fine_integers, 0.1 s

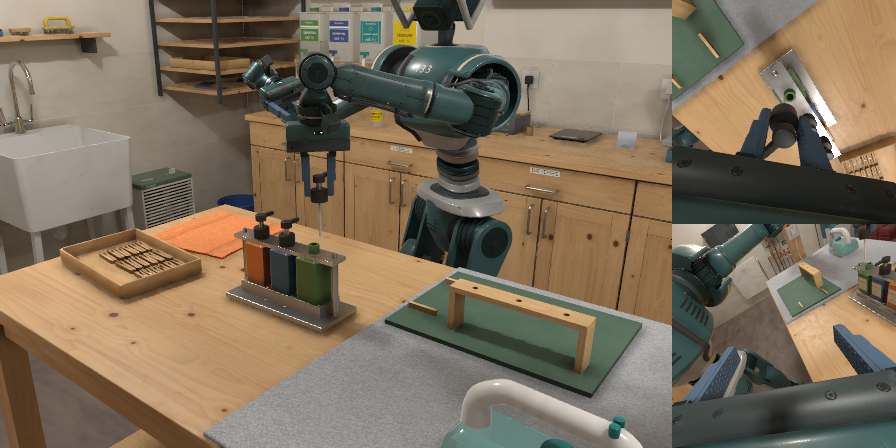R 393 -54 316, -36 88 -32, 93 31 -22, 110. L 527 424 249, -1 1 -100, 96 -28 -1, 31. Base. Camera 883 1449 565, -33 -88 -33, -93 36 -1
39330,-5361,31585,-12601,-14848,-6376,11000,52654,42359,24918,-25036,-18807,-11,3091,0,0,0

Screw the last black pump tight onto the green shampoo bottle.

39290,-5343,31612,-12598,-14849,-6377,11000,53525,41448,24418,-25021,-18880,-71,2247,14,-18,0
